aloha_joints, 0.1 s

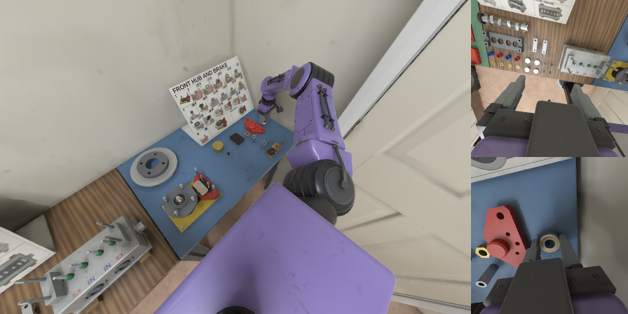R joints 114 55 2 54 -11 -62 -18, 457 -658 21, 0 0 -100, -1 -100 0, 41. L joints 167 -7 -37 99 40 -89 -13, 420 429 379, 0 0 -100, 0 -100 0, 94. Torso joints 755. Base. Head -46 56. Camera 99 -51 659, 39 -40 -83, -72 -70 0
[2.915, -0.125, -0.640, 1.734, 0.699, -1.553, -0.221, 1.00, 1.981, 0.966, 0.041, 0.950, -0.185, -1.081, -0.317, 0.43, 0.755, 0.000, 0.000, 0.000, -0.800, 0.982]

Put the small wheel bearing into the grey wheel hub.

[2.916, -0.125, -0.641, 1.735, 0.699, -1.553, -0.223, 1.00, 2.058, 0.968, -0.001, 0.995, -0.206, -1.088, -0.295, 0.01, 0.755, 0.000, 0.000, 0.000, -0.798, 0.981]
